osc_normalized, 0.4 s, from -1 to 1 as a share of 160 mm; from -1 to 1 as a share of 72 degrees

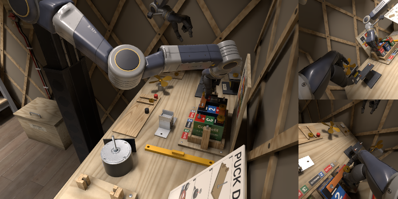R 521 67 132, -1 0 -100, -32 95 0, 10, tips 15 30 125, 15 66 126, 7 43 73, -10 40 66, -22 39 59. L 364 346 260, 48 -21 -85, -78 35 -52, 31, tips 15 -15 125, 15 -78 125, 6 -43 74, -10 -41 66, -22 -39 59. Base. Camera 579 -625 574, -34 75 -57, 92 38 -5

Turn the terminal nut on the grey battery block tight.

[0.002, 0.000, -0.005, -0.007, -0.006, -0.202, 1.00, 0.005, 0.069, -0.025, 0.013, -0.067, -0.023, 0.001, -0.002, -0.016, 0.000, 0.000, -0.020, 0.005, 0.000, -0.019, 0.000, 0.000, 0.000, 0.000, 0.000, 0.000, 0.37, 0.000, 0.000, 0.000, 0.000, 0.000, 0.000, 0.000, 0.000, 0.000, 0.000, 0.000, 0.000, 0.000, 0.000, 0.000, 0.000, 0.000, 0.000]
